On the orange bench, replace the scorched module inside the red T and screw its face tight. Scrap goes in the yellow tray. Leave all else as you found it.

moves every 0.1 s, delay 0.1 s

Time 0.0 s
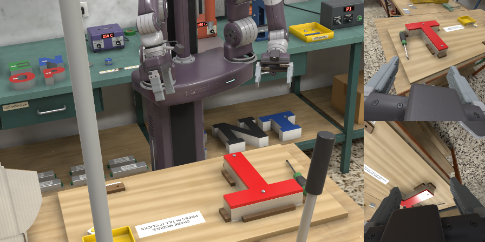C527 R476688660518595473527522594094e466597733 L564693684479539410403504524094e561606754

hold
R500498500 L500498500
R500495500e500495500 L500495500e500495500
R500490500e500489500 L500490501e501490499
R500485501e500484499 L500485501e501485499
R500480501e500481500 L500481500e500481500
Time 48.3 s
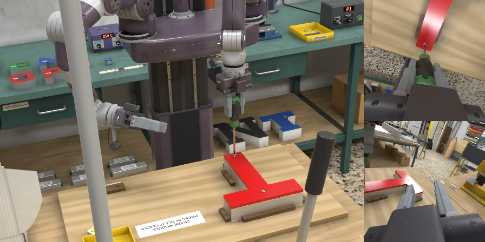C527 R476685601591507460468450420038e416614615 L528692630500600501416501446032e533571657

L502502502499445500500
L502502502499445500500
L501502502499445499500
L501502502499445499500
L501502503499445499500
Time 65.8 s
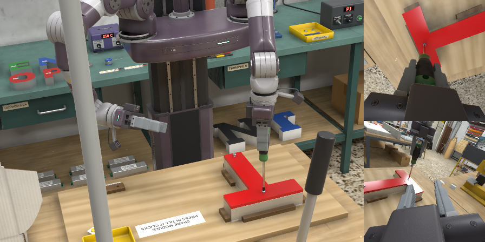C527 R476685601591507460468450419038e416614615 L544693581500600498514502599032e544592637

L502502501500446501500
L502502500500445501500
L502502501500445501500
L502502501499445501500
L502502502499445500500
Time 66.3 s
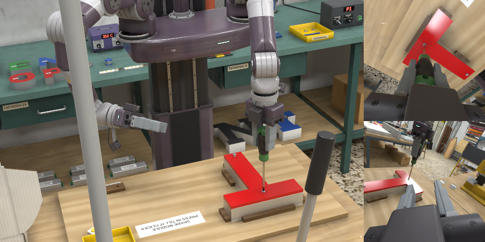C527 R476685601591507460468450419038e416614615 L544692581500600498425501566032e544592637

L502502501500445500500
L502502501500445501500
L503502502499445501500
L502502503499446500500
L502502502500446500500
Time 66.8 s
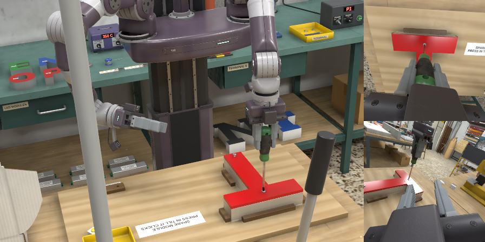C527 R476685601591507460468450419038e416614615 L545692581499600497404499472032e545592637

L502502502500445500500
L502502503500445500500
L502502503499445500500
L502502503500445500500
L501502503500445500500
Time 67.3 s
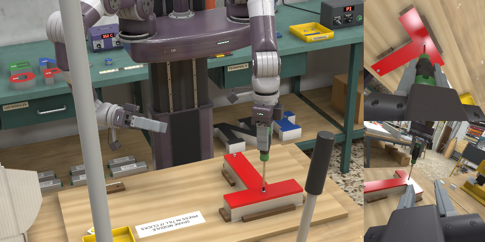C527 R476685601591507460468450420038e416614615 L545692581500600497481497402032e545592637

L501502503500446500500
L501502503500446500500
L501502503500445501500
L501502503500445501500
L500501502500449500500
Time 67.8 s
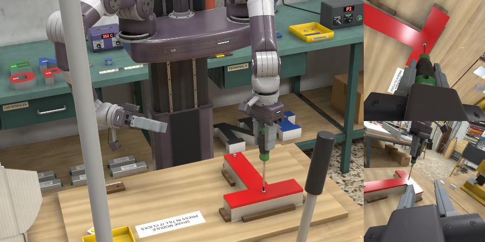C527 R476685601591507460468450419038e416614615 L545692582500600497572498431032e545591638

L500498502500467500500
L501494502500491500500
L502493502500520499500
L501496502500542499500
L501499502500551499500
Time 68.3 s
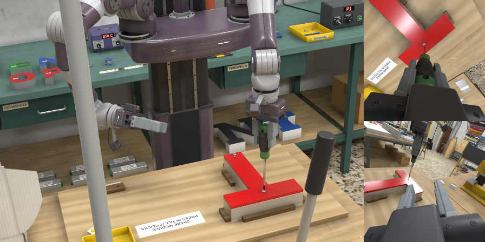C527 R476685601591507460468450419038e416614615 L545691582500600497577498436032e545590638

L501499501500553499500
L501499501500554499500
L501499500500554499500
L501499501500553499500
L501499501501553499500
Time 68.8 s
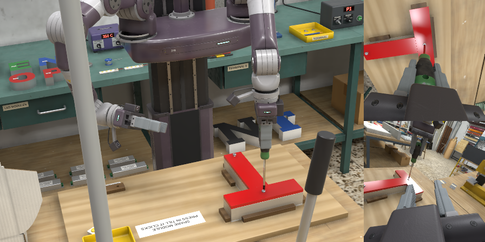C527 R476685601591507460468450419038e416614615 L545691581500600497488497401032e545590638

L501499501501554499500
L500499500500554499500
L500498500500554499500
L500498501500554499500
L500499501500554499500
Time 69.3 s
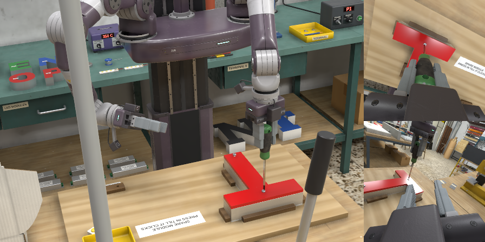C527 R476685601591507460468450419038e416614615 L545691581500600498410499456032e545591638

L500499501500553499500
L500499502500553499500
L500499502500554499500
L500499502500554499500
L500498501500554499500
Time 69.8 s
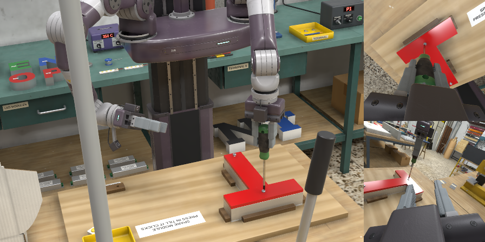C527 R476685601591507460468450419038e416614615 L544691581500600498414502552032e544591638

L500498502500554499500
L500499502500554499500
L500499502500554499500
L500499502500553499500
L501499502500553499500
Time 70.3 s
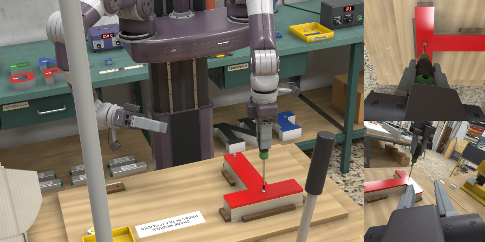C527 R476685601591507460468450419038e416614615 L544691581500600498498502600032e544591638

L501500503500550499500
L501503503500532500500
L500506502499512500500
L501505501
hold
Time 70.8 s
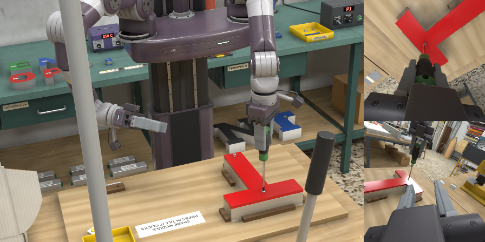C527 R476685601591507460468450419038e416614615 L544692581500600497553502585032e544591638

hold
hold
L501502501500477500500
L501502501500455501500
L501502501500447501500
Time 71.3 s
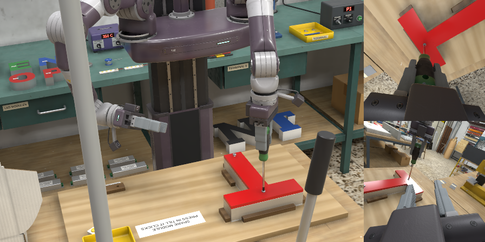C527 R476685601591507460468450419038e416614615 L544692581500600497533502594032e544592638

L501502501500446501500
L501502501500445501500
L502502501500445501500
L502502501500445501500
L502502501500445501500
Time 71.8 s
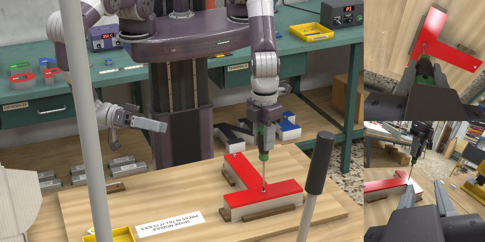C527 R476685601591507460468450419038e416614615 L544692581500600498440502580032e544592637

L502502501500445500500
L502502502500445500500
L502502502499445500500
L502502502499445501500
L503502502500445501500
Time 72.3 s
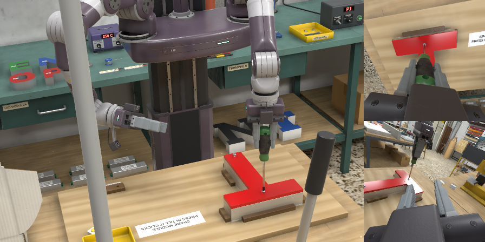C527 R476685601591507460468450419038e416614615 L544692581500600497400500492032e545592637

L502502502500445501500
L502502503500445500500
L501502503500445500500
L501502503500445500500
L501502503500445500500
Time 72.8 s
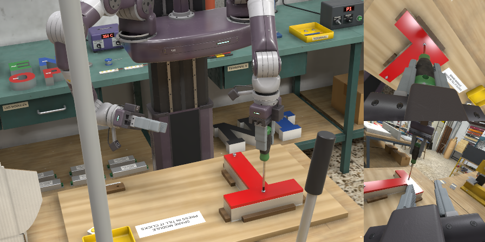C527 R476685601591507460468450419038e416614615 L545692581500600497453498412032e545592637

L501502503500445501500
L501502503500445501500
L501502503500445501500
L500502503500445501500
L500502503500445500500
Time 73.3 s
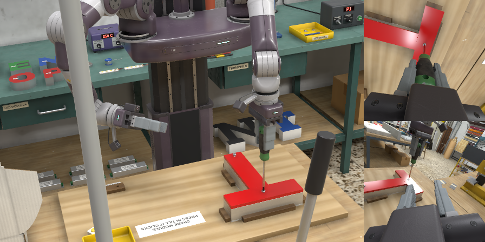C527 R476685601591507460468450419038e416614615 L545692582500600497549498413032e545591638

L500501502500449500500
L501498502500467501500
L501494502500491500500
L501493502500519499500
L501496502500542499500
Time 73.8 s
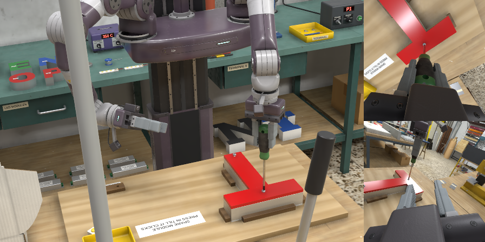C527 R476685601591507460468450419038e416614615 L545691582500600497586498449032e545590638

L501498502500552499500
L501499501500553499500
L501499501501553499500
L502499500501554499500
L501499500500554499500
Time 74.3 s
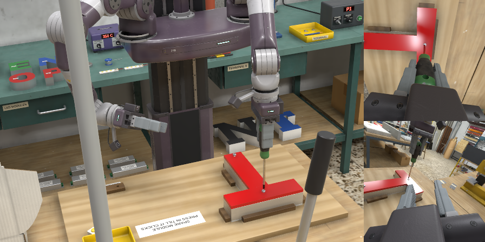C527 R476685601591507460468450419038e416614615 L545691582501600498508498400032e545590638

L501499501500554499500
L501499501500554499500
L501499501500553499500
L500499501500553499500
L500499501500554499500
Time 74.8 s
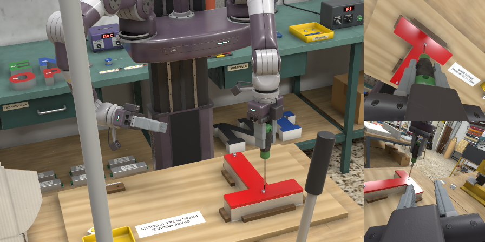C527 R476685601591507460468450419038e416614615 L545691581501600497421499439031e545591638

L500499501500554499500
L500499501500554499500
L500499501500554499500
L500499501500554499500
L500498501500553499500
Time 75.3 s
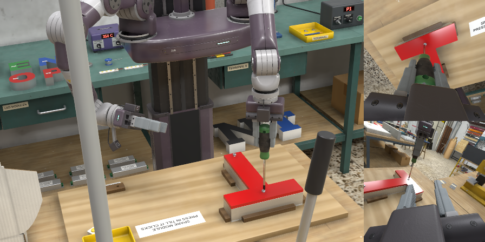C527 R476685601591507460468450419038e416614615 L544691581500600497406501534031e545591638

L499498502500553499500
L499499502500554499500
L500499502500554498500
L500499502500554498500
L500499502500554499500
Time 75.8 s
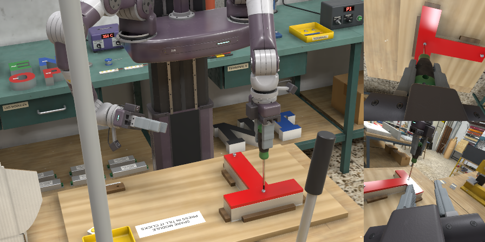C527 R476685601591507460468450419038e416614615 L544691581501600497478503597031e544591638

L501499503500554499500
L501499503500550499500
L501503502500531500500
L501506502500511500500
L501505501
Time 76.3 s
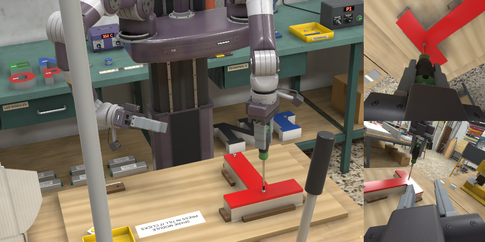C527 R476685601591507460468450419038e416614615 L544692581500600498552502585032e544591638

hold
hold
hold
L501502501500478501500
L501502501499456501500
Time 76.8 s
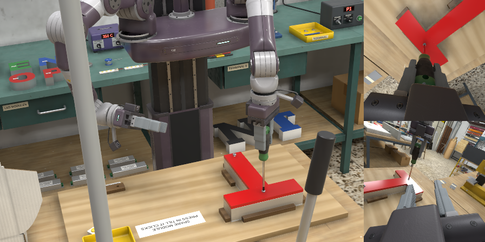C527 R476685601591507460468450419038e416614615 L544692581500600498550502587032e544592637

L501502501499446501500
L502502501500445501500
L502502500500445501500
L502502501500445501500
L502502501499445500500
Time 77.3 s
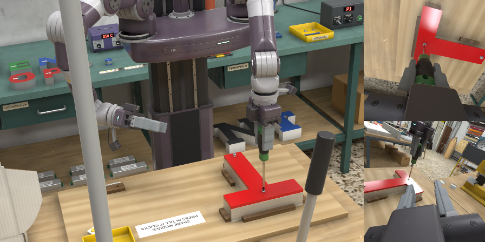C527 R476685601591507460468450419038e416614615 L544692581500600498456502590032e545592637

L502502502499445500500
L502502501500445500500
L503502501500445501500
L503502502500445501500
L502502503499445500500
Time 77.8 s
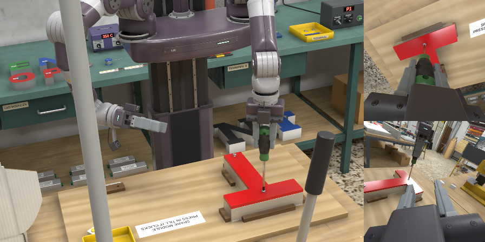C527 R476685601591507460468450419038e416614615 L544692581499600498401499512031e545592637

L502502503500445500500
L502502502500445500500
L502502502500445500500
L502502503500446500500
L502502503500446500500
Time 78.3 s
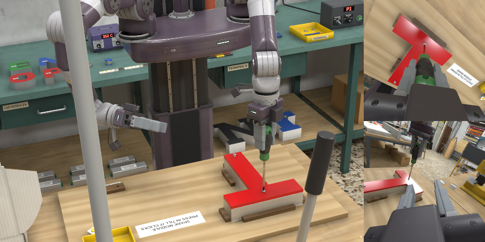C527 R476685601591507460468450419038e416614615 L545692581500600497444497417031e545592638

L501502503500445500500
L501502503500445500500
L501502503500445501500
L501502503500445501500
L500502503500445501500
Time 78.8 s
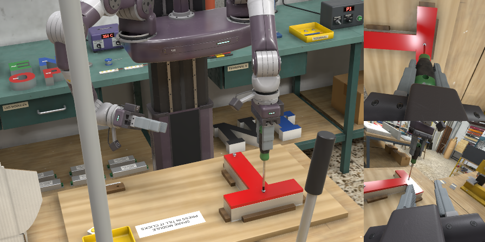C527 R476685601591507460468450419038e416614615 L545692581500600497540497408031e545591638

L500502503500445500500
L500501502500449501500
L501498502500467501500
L501494502500491500500
L501493502500519499500
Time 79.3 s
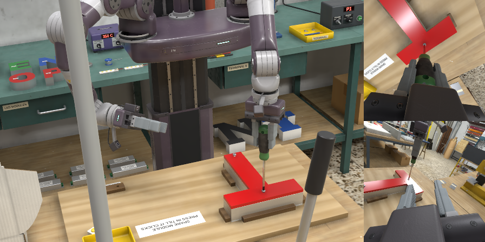C527 R476685601591507460468450419038e416614615 L545692582500600497588499453032e545591638

L501496502500542499500
L501498502500552499500
L501499501500553499500
L501499500500553499500
L501499500500554499500
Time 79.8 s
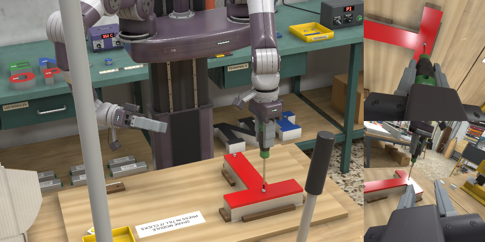C527 R476685601591507460468450419038e416614615 L545691582500600497528497404031e545590638

L501499501500554499500
L501499501500553499500
L501499501500553499500
L501499501500554499500
L500499501500554499500
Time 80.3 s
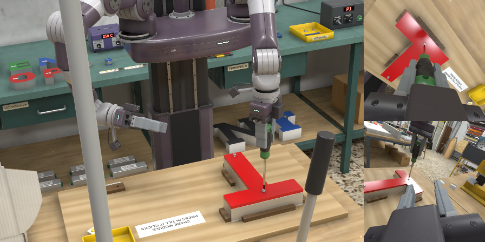C527 R476685601591507460468450419038e416614615 L545691581500600497427498431031e545590638

L500499501500554498500
L500499501500554498500
L500499501500554499500
L500499501500554499500
L500498501500553499500
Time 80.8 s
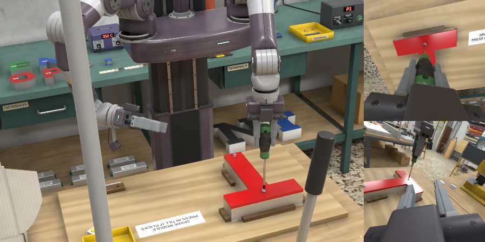C527 R476685601591507460468450419038e416614615 L545691581500600497401500515031e545591638

L500498502500553499500
L500499502500554499500
L500499502500554499500
L500499502500554499500
L500499502500554499500
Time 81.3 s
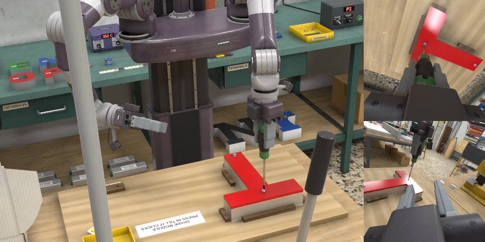C527 R476685601591507460468450419038e416614615 L544691581500600498459502591031e544591638

L500499502500554499500
L500499502500553499500
L501499502499550499500
L501503502499532499500
L501506502
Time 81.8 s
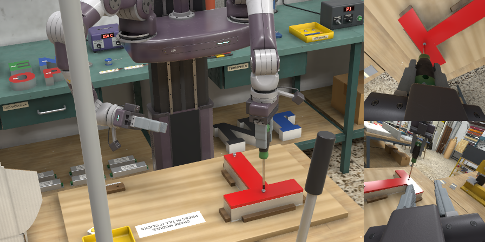C527 R476685601591507460468450419038e416614615 L544691581500600497549502587031e544590638

L500505502500502500500
hold
hold
hold
L501502501500477501500
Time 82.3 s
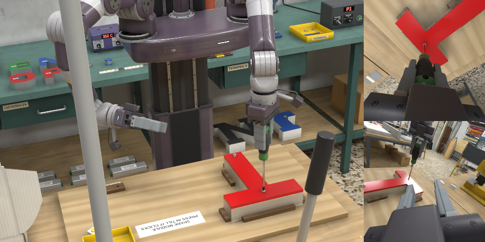C527 R476685601591507460468450419038e416614615 L544692581500600497553502585032e544591638

L501502501500455501500
L502502501500446501500
L502502501499445501500
L502502501499445501500
L502502501500445501500
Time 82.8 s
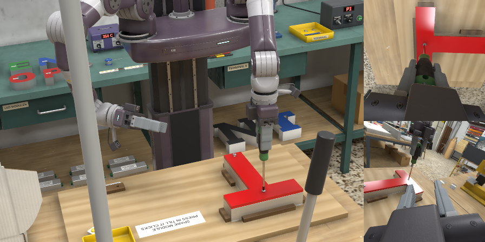C527 R476685601591507460468450420038e416614615 L544692581500600497466503594031e544592638

L502502501500445501500
L502502501500445500500
L502502501500445500500
L502502502500445501500
L503502502499445501500
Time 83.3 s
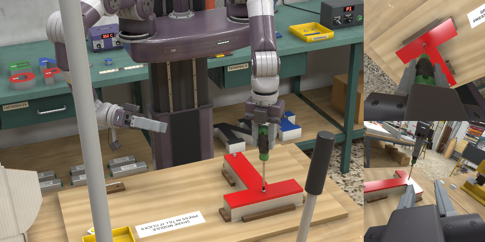C527 R476685601591507460468450419038e416614615 L544692581500600498402500522031e545592637

L502502502500445500500
L502502502500445500500
L502502503500445500500
L502502503500445500500
L502502503500445501500
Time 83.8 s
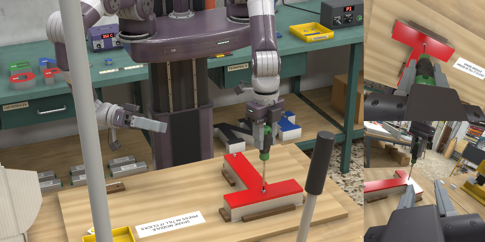C527 R476685601591507460468450419038e416614615 L544692581500600497422498437031e545592638

L502502503500445501500
L501502503500445500500
L501502503500446500500
L501502503500446501500
L501502503500445501500
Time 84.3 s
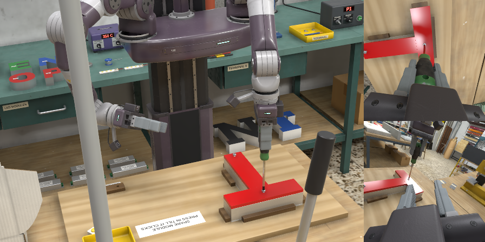C527 R476685601591507460468450419038e416614615 L545692581500600497510497401031e545591638

L500502503500445501500
L500502503500445501500
L500501502500448501500
L500498502501467500500
L501494502501491500500
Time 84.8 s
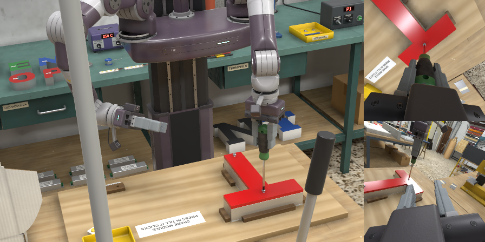C527 R476685601591507460468450419038e416614615 L544692582500600497587498450031e545591638

L501493503500520500500
L501496502500542499500
L501498502500551499500
L501499501500553499500
L502499500500554499500
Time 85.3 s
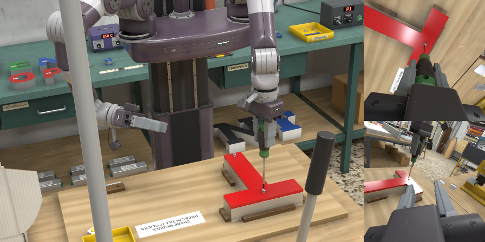C527 R476685601591507460468450419038e416614615 L545690582500600498547498412031e544590638

L502499500500554499500
L501499501500553499500
L501499501500553499500
L501499501500554499500
L501499501500554499500
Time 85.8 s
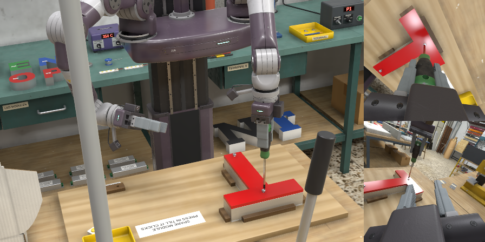C527 R476685601591507460468450419038e416614615 L545690581500600497442498418031e545590638

L500499501500554499500
L500499501501554499500
L500499501501554499500
L500499501500554499500
L500498501500553499500
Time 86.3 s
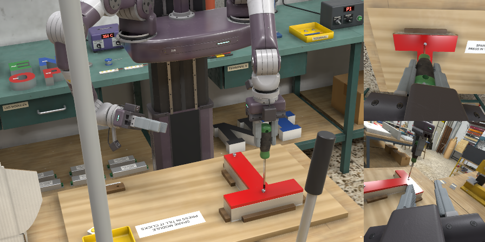C527 R476685601591507460468450419038e416614615 L545691581500600498400500495031e545591638

L500498501500553499500
L500499502500554499500
L500499502500554499500
L500499502500554499500
L500499502500554499500
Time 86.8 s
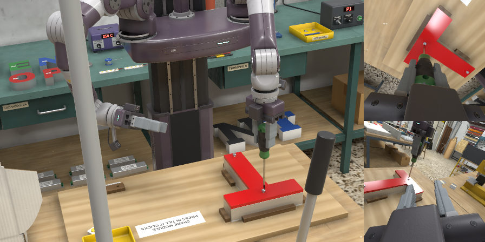C527 R476685601591507460468450419038e416614615 L544690581500600498450502586031e544591638

L500499502500554499500
L500499502500554499500
L500499502500553499500
L501499502500550499500
L501503502499532500500
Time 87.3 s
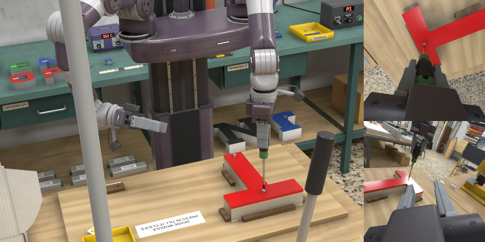C527 R476685601591507460468450419038e416614615 L544691581501600498536502593031e544590638

L501506502
L501505502500502500500
hold
hold
hold
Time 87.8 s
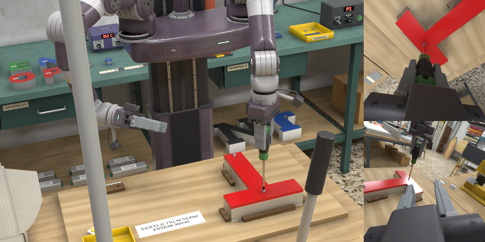C527 R476685601591507460468450420038e416614615 L544692581500600497553502584032e544591638

L501502501500477500500
L501502501500455501500
L501502501500446501500
L502502501500445501500
L502502501500445501500
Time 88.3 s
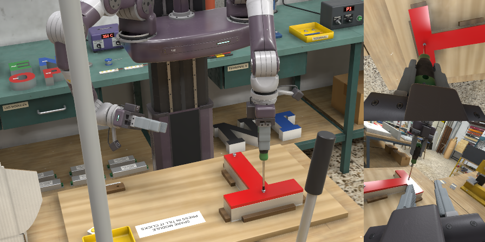C527 R476685601591507460468450419038e416614615 L544692581500600498495502600031e544592638

L502502501500445501500
L502502501500445500500
L502502502499445500500
L502502502499445500500
L502502502500445501500
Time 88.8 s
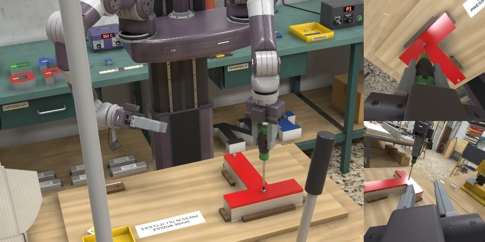C527 R476685601591507460468450419038e416614615 L544692581500600497413501550031e545592638

L502502502500445501500
L502502502500445500500
L502502502500445500500
L502502503500445501500
L502502503500445501500
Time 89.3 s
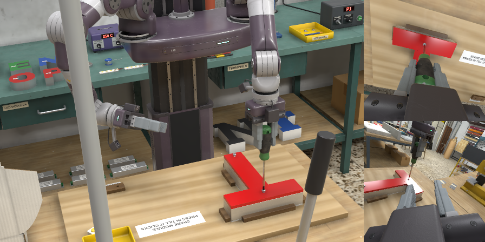C527 R476685601591507460468450419038e416614615 L545692581500600497416498445031e545591638

L501502503500445501500
L501502503500445500500
L501502503500445500500
L501502503500445501500
L501502503500445501500
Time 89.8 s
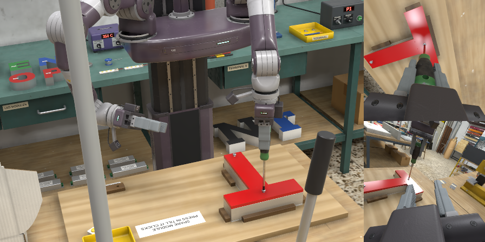C527 R476685601591507460468450419038e416614615 L545692581500600497501497400031e545591638

L501502503500445501500
L500501502501445501500
L500501502501445501500
L500501503500449501500
L500501503500468500500
